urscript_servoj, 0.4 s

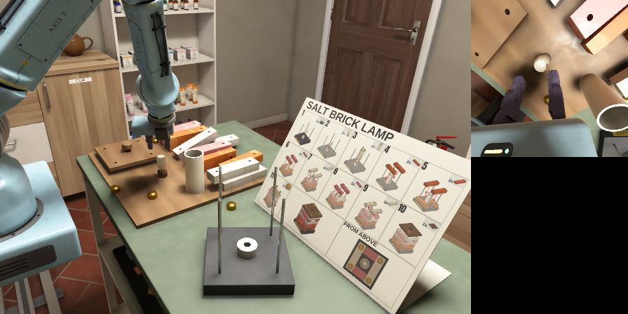R joints 13 37 28 131 -2 2 128, 469 123 117, 18 31 -93, 87 -50 0, 36. Torso joints 574. Base. Camera 119 -720 544, 51 73 -46, 83 -56 2
servoj([0.2239, 0.6540, 0.4868, 2.2823, -0.0269, 0.0400, 2.2400])
rq_move(128)
set_torso([0.574])
set_base([0.000, 0.000, 0.0000])

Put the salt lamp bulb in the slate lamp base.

servoj([-0.1724, 0.6425, 0.1392, 2.1346, -0.2065, 0.3695, 2.3860])
set_base([0.000, 0.000, 0.0001])
